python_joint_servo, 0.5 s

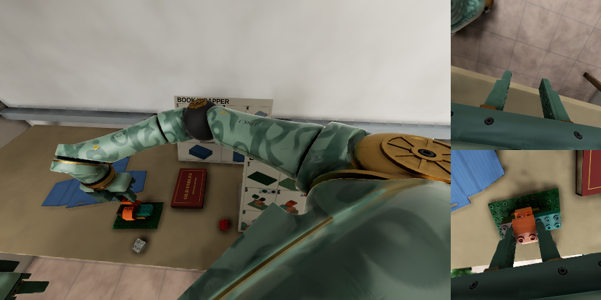R joints 87 -3 -96 65 -127 97 81, 501 55 119, 1 -1 -100, -65 -76 0, 30. L joints 77 61 -91 105 101 -89 -149, 446 322 84, 0 0 -100, 65 76 0, 42. Torso joints 321. Base. Head -41 49. Camera 132 -51 594, 50 -44 -75, -66 -75 0
right.servo_j([1.520, -0.048, -1.683, 1.142, -2.222, 1.690, 1.407])
right.gripper.move(0.030)
left.servo_j([1.345, 1.060, -1.585, 1.825, 1.768, -1.553, -2.592])
left.gripper.move(0.042)
torso.move(0.321)
base.move(0.000, 0.000, 0.000)
head.move(-0.720, 0.849)

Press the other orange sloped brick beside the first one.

right.servo_j([1.521, -0.042, -1.683, 1.147, -2.221, 1.690, 1.406])
right.gripper.move(0.020)
